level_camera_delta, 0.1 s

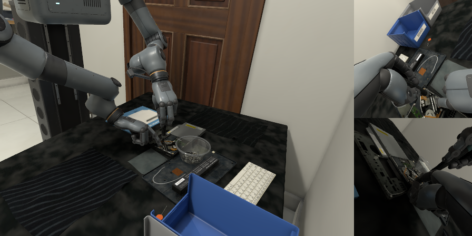R -95 449 656, 26 95 -16, 96 -27 -8, 0, tips 35 77 94, 30 110 121, 6 40 65, -13 37 60. L -24 333 650, 8 100 1, -44 3 90, 7, tips 16 -34 123, 24 -57 124, 6 -59 124, -14 -43 56. Base. Camera 960, 3 44 90, 100 -7 0

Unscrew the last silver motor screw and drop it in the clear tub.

R500501500500500501500t500500500i500498501m500500500r500500500 L502498502500550501493t505464481i499516493m500521488r500500500 B500500500
